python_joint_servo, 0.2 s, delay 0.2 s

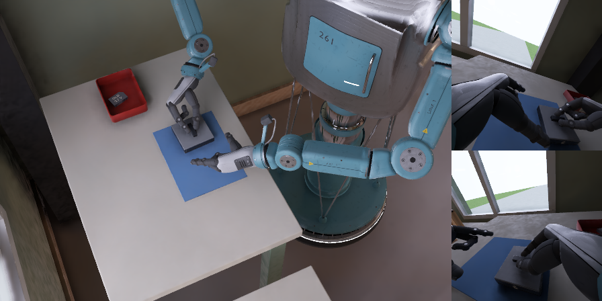R joints 64 77 -110 122 142 36 -3, 426 -269 38, 39 68 -62, 87 -49 0, 2, tips 16 34 124, 16 57 126, 6 45 63. L joints 53 12 -78 83 34 -19 90, 467 -167 66, -20 -86 -47, -98 22 3, 72, tips 16 12 123, 16 -106 124, 6 -44 74. Torso joints 337. Base. Camera 1101 369 1340, -43 -33 -84, -58 81 -2
right.servo_j([1.118, 1.352, -1.929, 2.128, 2.475, 0.632, -0.044])
right.gripper.move(0.002)
right.move_thumb(0.016, 0.034, 0.124)
right.move_index(0.016, 0.057, 0.126)
right.move_middle(0.006, 0.045, 0.063)
left.servo_j([0.929, 0.217, -1.368, 1.450, 0.590, -0.339, 1.563])
left.gripper.move(0.072)
left.move_thumb(0.016, 0.012, 0.123)
left.move_index(0.016, -0.106, 0.124)
left.move_middle(0.006, -0.044, 0.074)
torso.move(0.337)
base.move(0.000, 0.000, 0.000)

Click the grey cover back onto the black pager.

right.servo_j([1.216, 1.507, -1.892, 2.230, 2.645, 0.520, -0.194])
right.gripper.move(0.008)
right.move_thumb(0.016, 0.029, 0.124)
right.move_index(0.015, 0.063, 0.126)
right.move_middle(0.006, 0.044, 0.066)
left.servo_j([0.944, 0.310, -1.325, 1.626, 0.603, -0.439, 1.586])
